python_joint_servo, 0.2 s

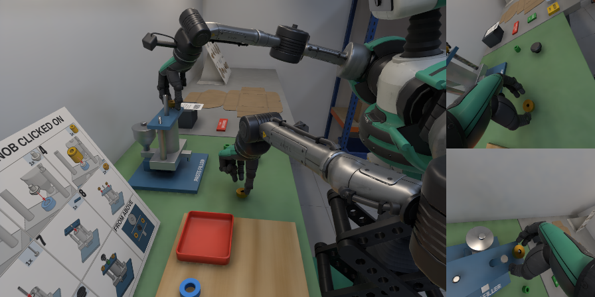R joints 115 -1 -89 54 -118 100 -90, 650 10 194, 1 -1 -100, 77 -64 1, 47, tips 16 14 125, 24 76 126, 6 76 126, -10 40 66, -22 39 59. L joints 110 71 -105 130 88 -45 -1, 426 129 41, -1 -1 -100, -52 85 -1, 42, tips 15 -19 124, 24 -75 125, 7 -75 125, -10 -40 66, -21 -39 59. Torso joints 180. Base. Camera 358 685 422, 19 -87 -46, -98 -22 2
right.servo_j([2.004, -0.023, -1.556, 0.937, -2.058, 1.743, -1.578])
right.gripper.move(0.047)
right.move_thumb(0.016, 0.014, 0.125)
right.move_index(0.024, 0.076, 0.126)
right.move_middle(0.006, 0.076, 0.126)
right.move_ring(-0.010, 0.040, 0.066)
right.move_little(-0.022, 0.039, 0.059)
left.servo_j([1.915, 1.246, -1.837, 2.261, 1.539, -0.787, -0.010])
left.gripper.move(0.042)
left.move_thumb(0.015, -0.019, 0.124)
left.move_index(0.024, -0.075, 0.125)
left.move_middle(0.007, -0.075, 0.125)
left.move_ring(-0.010, -0.040, 0.066)
left.move_little(-0.021, -0.039, 0.059)
torso.move(0.180)
base.move(0.000, 0.000, 0.000)

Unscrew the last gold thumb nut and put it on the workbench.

right.servo_j([2.003, -0.026, -1.555, 0.930, -2.055, 1.743, -1.583])
right.gripper.move(0.044)
right.move_thumb(0.015, 0.017, 0.125)
right.move_index(0.024, 0.076, 0.125)
right.move_middle(0.006, 0.077, 0.125)
right.move_little(-0.021, 0.039, 0.059)
left.servo_j([1.915, 1.245, -1.838, 2.261, 1.538, -0.787, -0.009])
left.move_ring(-0.010, -0.040, 0.065)
base.move(0.000, 0.000, 0.001)
